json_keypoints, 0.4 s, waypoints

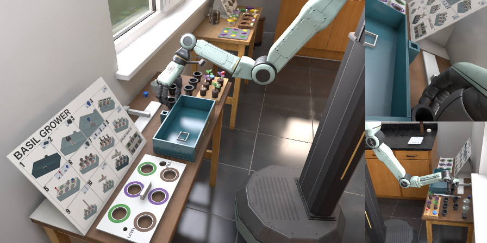R 653 -51 45, 1 1 -100, 70 71 1, 43, tips 20 23 148, 31 86 150, 8 84 150, -13 52 67. Base. Camera 539 1018 730, 5 -80 -60, -100 -5 -1
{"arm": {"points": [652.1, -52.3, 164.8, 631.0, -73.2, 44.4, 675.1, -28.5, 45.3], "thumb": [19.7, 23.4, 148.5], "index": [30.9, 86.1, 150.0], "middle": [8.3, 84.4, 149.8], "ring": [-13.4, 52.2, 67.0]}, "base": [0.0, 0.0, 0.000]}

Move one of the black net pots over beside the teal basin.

{"arm": {"points": [652.1, -52.3, 164.4, 628.9, -75.4, 44.0, 677.2, -26.4, 44.9], "thumb": [19.6, 19.1, 148.4], "index": [31.0, 90.0, 150.0], "middle": [8.3, 88.5, 149.8], "ring": [-13.4, 52.3, 67.0]}}
